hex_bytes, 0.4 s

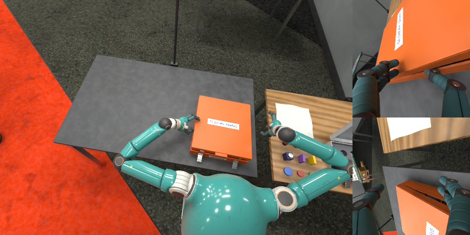R 596 962 473, 13 77 63, -14 64 -75, 115, tips 0 -67 145, 12 66 147, -12 65 146. L 168 1022 487, 79 55 27, -23 68 -70, 51, tips 0 35 145, 12 -33 147, -12 -34 147. Base. Camera 1124, 4 89 46, 100 -5 0

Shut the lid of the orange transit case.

80080080080080080016F8008008008008008008008008007C98127E5800800800A0E800800800800800800800800800800800800
